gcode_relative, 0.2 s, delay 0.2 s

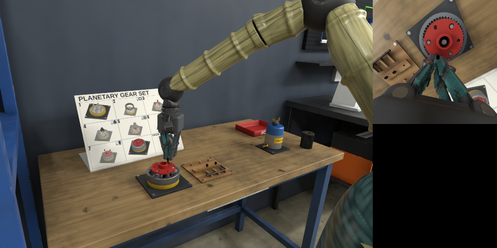R 771 -72 92, 0 0 -100, 81 58 0, 8. Base. Camera 66 376 473, 77 -56 -31, -58 -81 3

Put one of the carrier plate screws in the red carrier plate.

G91 G1 X0.0 Y-0.1 Z-4.4 A0.0 B0.0 C0.0 S0.4
